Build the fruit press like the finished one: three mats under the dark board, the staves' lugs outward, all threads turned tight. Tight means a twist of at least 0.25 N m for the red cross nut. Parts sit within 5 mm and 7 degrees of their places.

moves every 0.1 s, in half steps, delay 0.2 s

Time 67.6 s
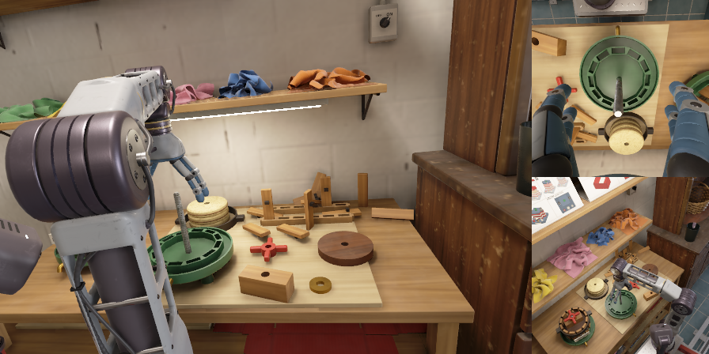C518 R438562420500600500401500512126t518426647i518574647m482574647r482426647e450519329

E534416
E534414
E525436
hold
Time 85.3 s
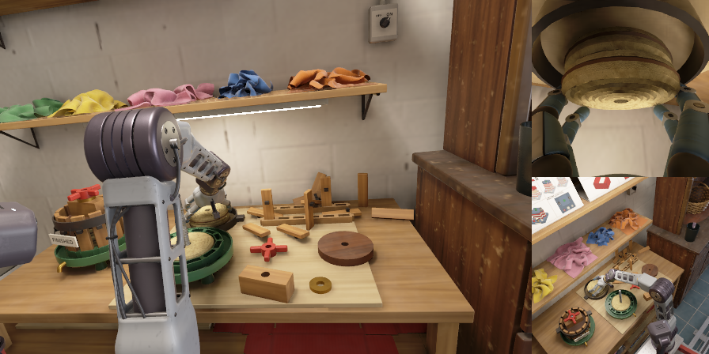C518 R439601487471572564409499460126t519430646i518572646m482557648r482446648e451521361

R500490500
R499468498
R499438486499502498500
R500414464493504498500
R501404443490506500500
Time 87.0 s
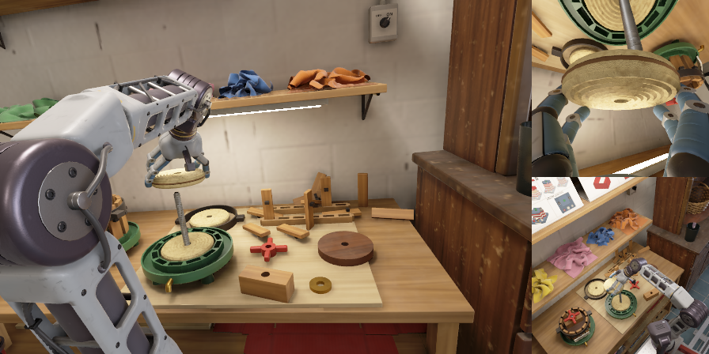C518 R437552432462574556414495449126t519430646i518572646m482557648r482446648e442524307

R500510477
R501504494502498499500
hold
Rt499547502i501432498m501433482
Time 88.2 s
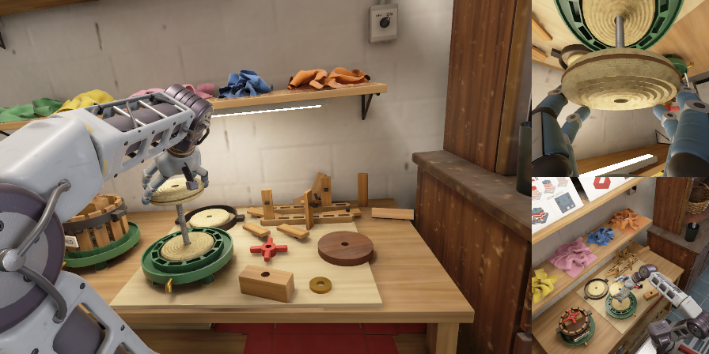C518 R438559426461572558417500444126t520430646i518572646m482556648r482446648e439527300

Ri501432499m501434482r501563482
Ri501432499m501434482r501563482
Ri502432499m501434482r501563482
R500512500i502432499m501434482r501563482
R500536500i502432499m501434482r501563482
R500558500i502432499m501434482r501563482
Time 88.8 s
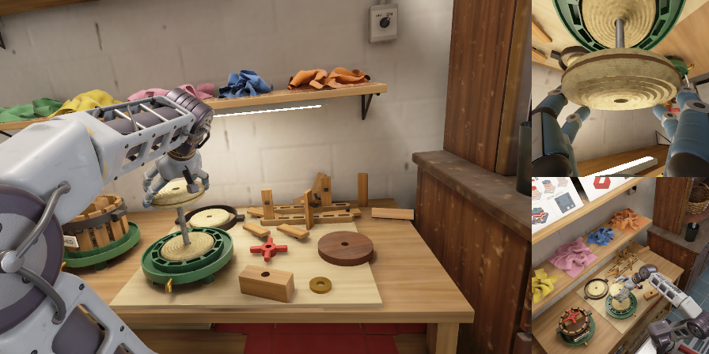C518 R438560426461572558417500444126t519430646i518572646m482556648r482446648e439527299

R500568500i502432499m501434482r501563482
R500570500i502432499m502434482r502563482
R502572499i502432499m502434482r502563482
R502572499i502432499m502434482r502563482
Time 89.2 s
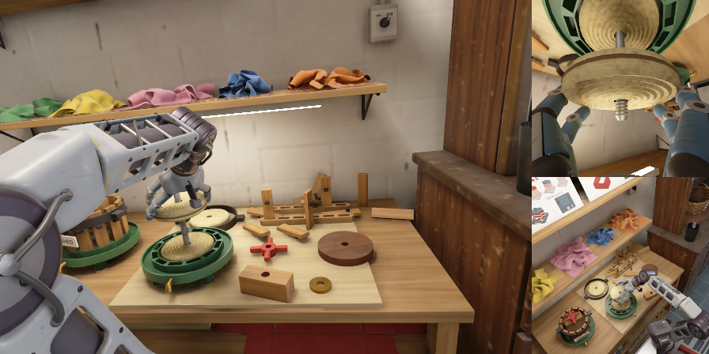C518 R438571426461572558417500444126t519430646i518572646m482556648r482446648e439527299

R500570500i502432499m502434482r502563482
R500560500i502432499m502434482r502563482
R499546498i502432499m502434482r502563482
R500528497i502432499m502434482r502563482
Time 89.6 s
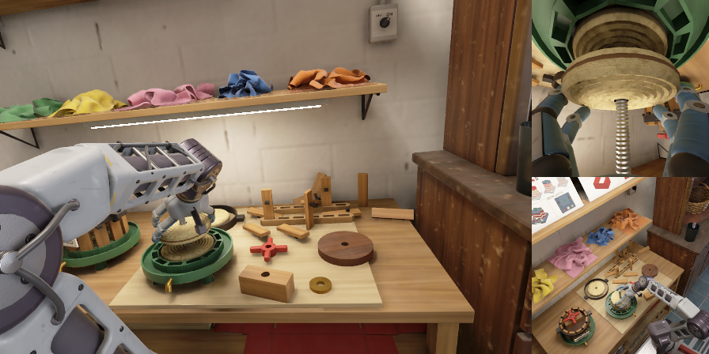C518 R437586426461572558417500444126t519430646i518572646m482556648r482446648e439526300

R500512500t498545503i502432499m502434482r502563482
Ri502432499m502434482r502563482
Ri502432499m502434482r502563482
Ri502432499m502434482r502563482
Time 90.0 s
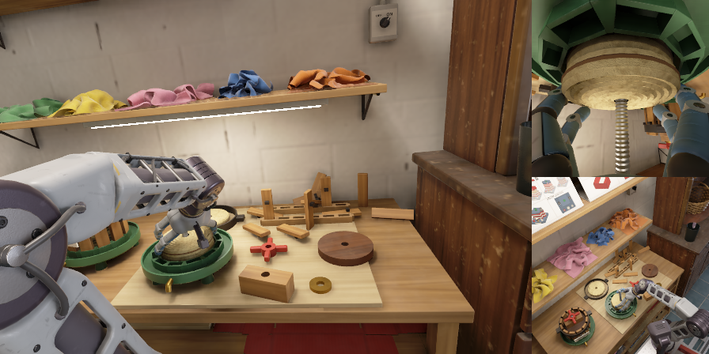C518 R438591426461572558417500444126t519430646i518572646m482556648r482446648e439526301

R500502500t499523504i501465506m501464498r501534497
Rt501500500i500500501m500500499r500500499
Rt500499500m500501500r500499500
Ri500500501r500499500
Rt499501501m500502500r500498500
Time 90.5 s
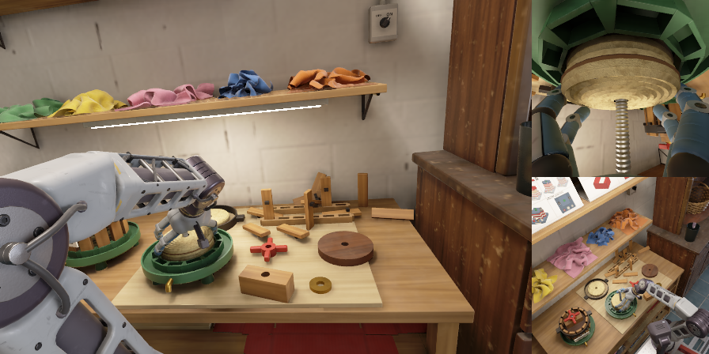C518 R438591426461572557417500444126t520427645i518576645m482557648r482446647e439526301

Rt500501501i500498502m500502500
Rt500498501i500501500m500506500r500494500
R500500500t500496500i500504498m500514500r500486500
Rt499493497i500507495m500517497r500480497
Rt499492495i500509494m500515496r500482496
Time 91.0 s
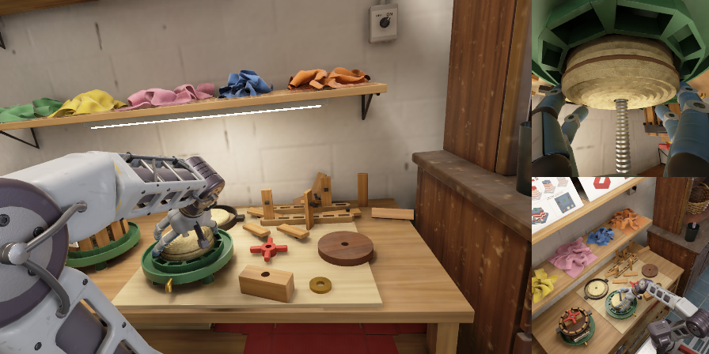C518 R438591426461572558417500444126t519423645i518579644m482564648r482439648e439526301

Rt499496497i500506496m500509496
Rt500501500i500501499
Rt500504502i500498502r500498499
Ri500496502
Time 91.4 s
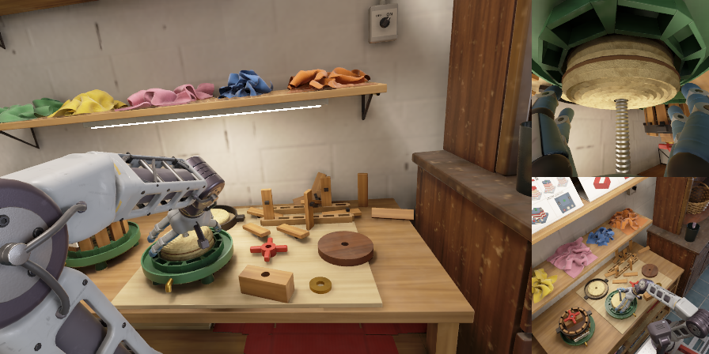C518 R438591426461572558417500444126t518417642i518586639m482579644r482422644e439526301

R503488495i500496502r500499499
R509468488i500496502
R503446495496502498500i500497502
R490432513489504499500
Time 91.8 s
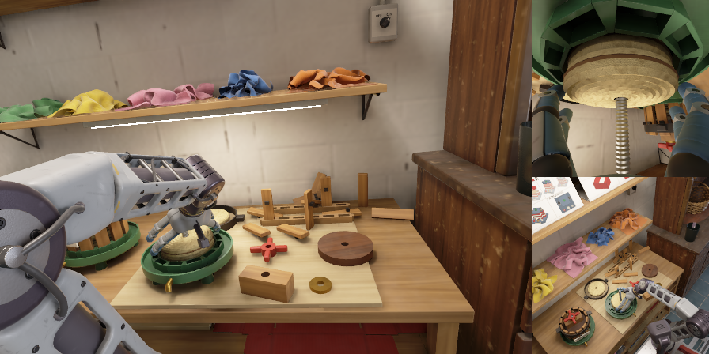C518 R438588425461572558417500444126t518420643i518582642m482580644r482421643e438527300

R477428538484506495500
R471428563481508492500
R478440583487504487500
R495460598498500484500
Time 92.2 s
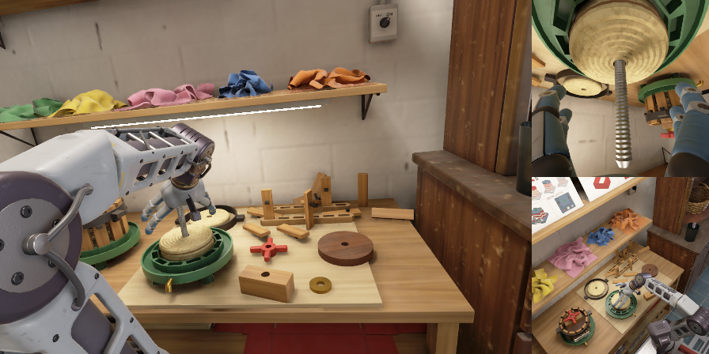C518 R435574431467579552415498448126t518421643i518580643m482580644r482420643e445524306

R513488604508496484500
R523512604516496485500
R528534600518498491500
R527548596518500496500
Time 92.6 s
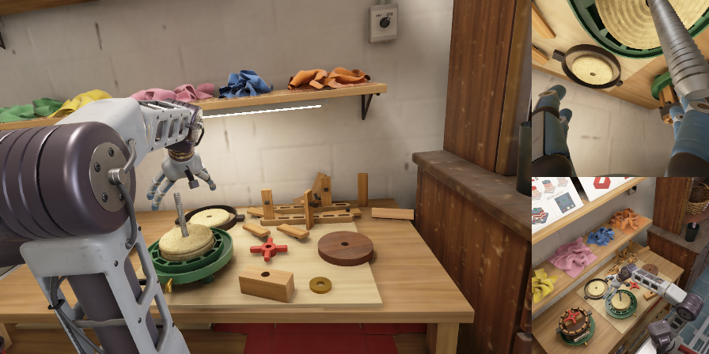C518 R437570452475581553416509447126t518421643i518580643m482580644r482420643e448520325

R521560592512504503500
R515568587509510508500
R510574584505514513500
R504578580504516518500
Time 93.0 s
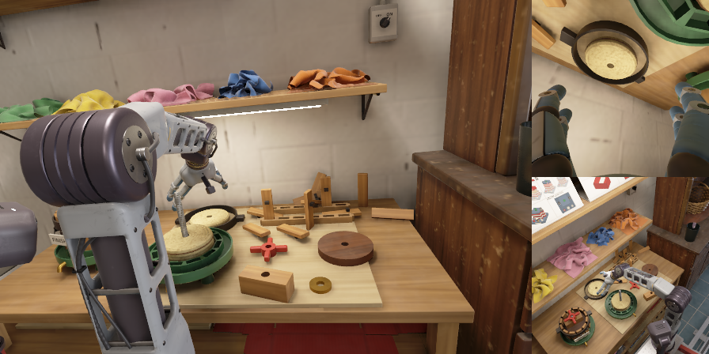C518 R441581471475576561414512450126t518421643i518580643m482580644r482420643e449519341

R500572568500514520500
R498560552499512516500
R499540531500508510500
hold
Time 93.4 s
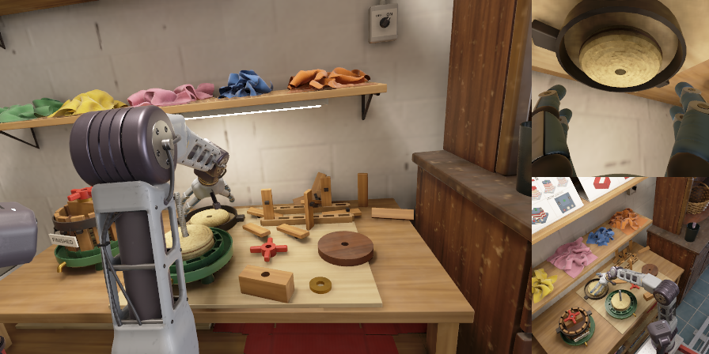C518 R441595485472572563409502458126t518421643i518580643m482580644r482420643e451520357

R500504503
hold
hold
R493518501498502501500
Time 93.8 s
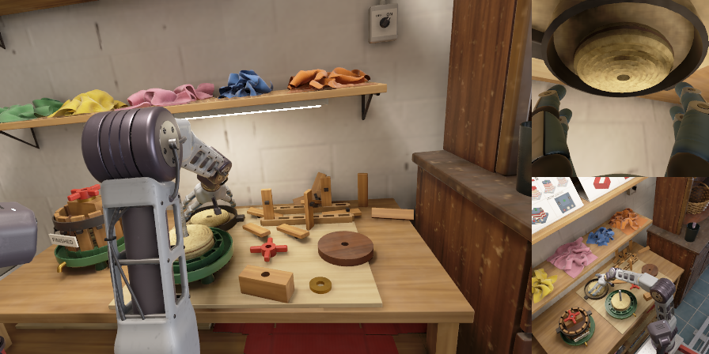C518 R441598487472572564408500460126t518421643i518580643m482580644r482420643e451521360

R487536503
R490548503
R496542501
R500528500
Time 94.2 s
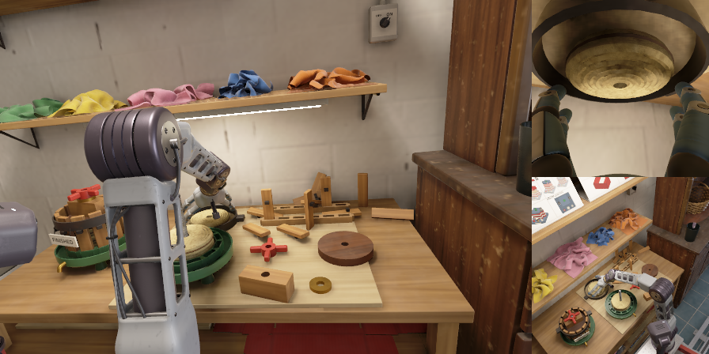C518 R439604488472572564408499460126t518421643i518580643m482580644r482420643e451521362

hold
hold
hold
R500502500
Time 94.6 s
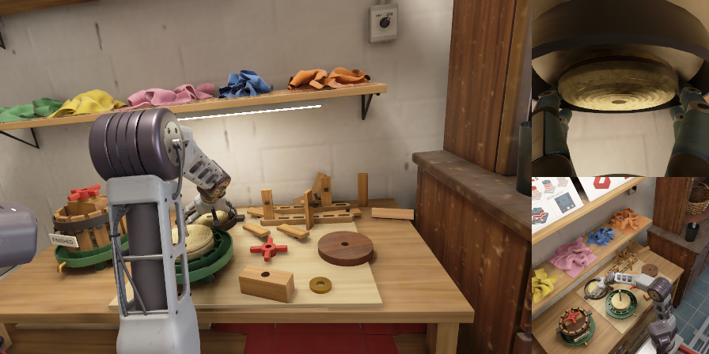C518 R439607488472572564408500460126t518420644i518580643m482580644r482420643e451521363

Rt500499500
hold
R500502500
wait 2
Rt501504502i500497502m500496502r500502501
Rt501508503i500493503m500492503r500505503
Rt501511503i500490504m500489503r500509504
Rt500512503i500487503m500489502r500510503
Ri500489502m500490500r500510501
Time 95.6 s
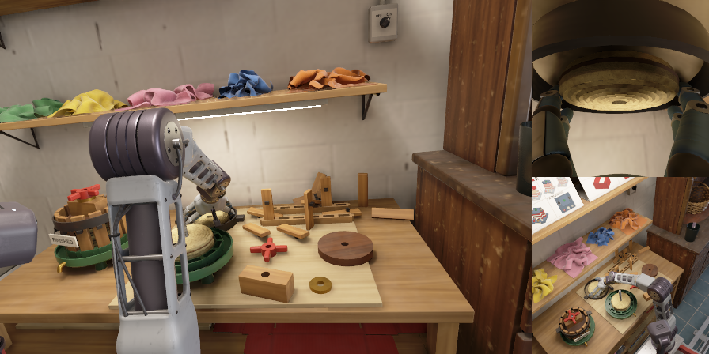C518 R439607488473572564408500461126t518423645i518578644m482573646r482424645e451521363

Rt501500500i500503499m500491500r500510500
Rt501495499m500496500r500510500
Rm500495500r500505500
Ri500503499m500496500r500505500
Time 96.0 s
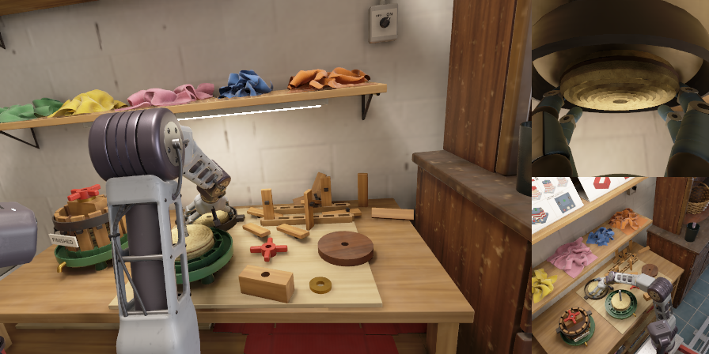C518 R439607487473572564408500461126t518425645i518578644m482562647r482438647e451521363

Rt501522506i500478507m500475502r500523502
Rt500542506i500449507m500451495r500549495
Rt500557502i500427500m500435483r500565483
Rm500434482
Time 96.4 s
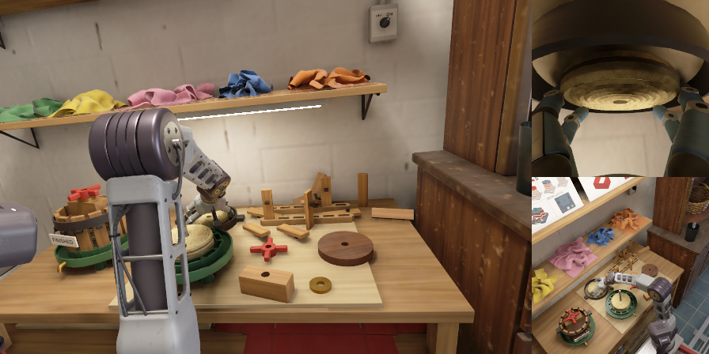C518 R439607487473572564408500461126t518428646i518574645m482556647r482445648e451521363

Rm500433481r500564482
R497496500m500432481
R499476498
R498446491498500501500
R501420479496502501500
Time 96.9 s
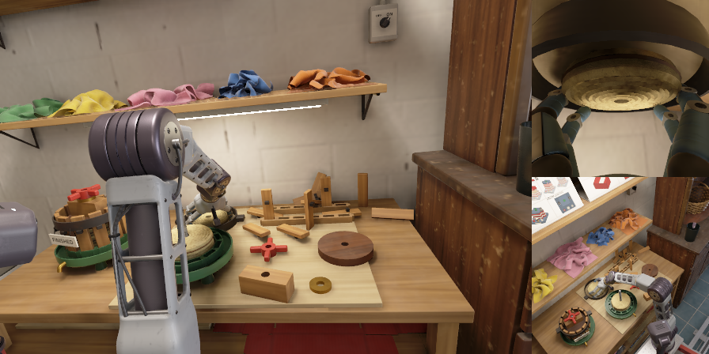C518 R439605487472572563408500460126t519431646i518573645m482557648r482447648e451521362

R502404460491502502500
R501404443490504503500
R501408433487504503500
R501414426485502504500
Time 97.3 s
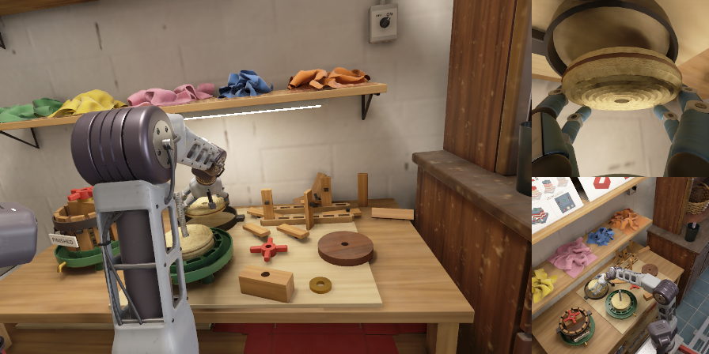C518 R439588480472575560408497462126t519431646i518573645m482557648r482448648e450519351

R499418424487500505500
R498420423488500504500
R497422421491496505500
R496424420494494505500
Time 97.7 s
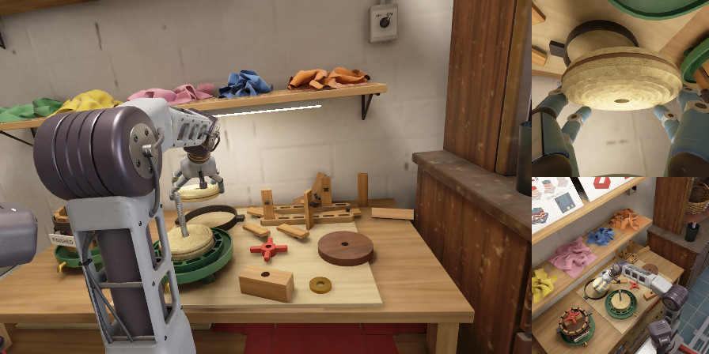C518 R439571464471579554407491464126t519431646i518573645m482557648r482448648e449519337

R495428415498490504500
R493436409502488503500
R494448401510484500500i501431499m501431480r501561482
R496464397519480495500
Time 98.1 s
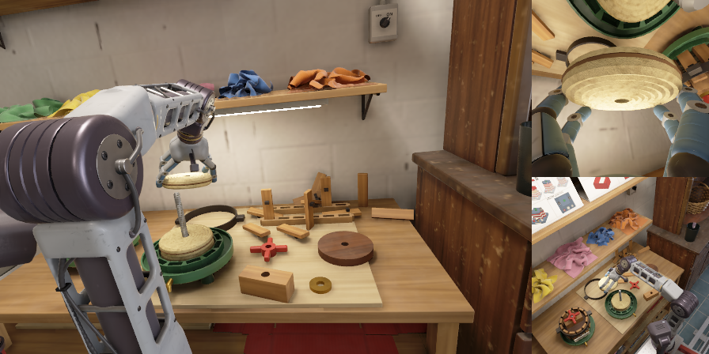C518 R438557447466579551410488459126t520431646i518573645m482557648r482448648e447520323

R496484404522480493500
R497502424521484494500
R499510453513488495500
R500508480i501431499m501432480r501561482
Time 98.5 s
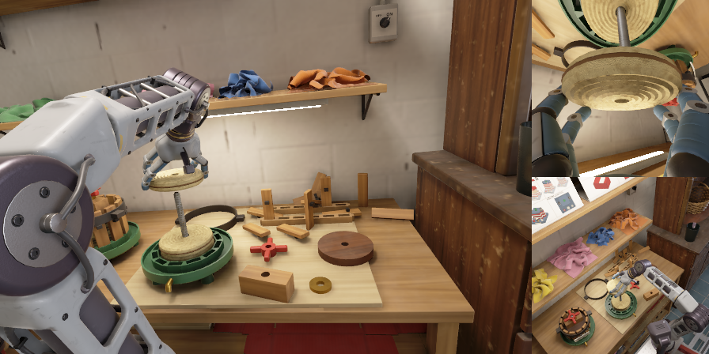C518 R437553428462573557415498447126t520431646i518573645m482557648r482448648e441525303

Ri501431499m501432480r501561482
Ri501431499m501431480r501561482
Ri502431499m501431480r501561482
R501504502497500500500i502431499m501431480r501561482
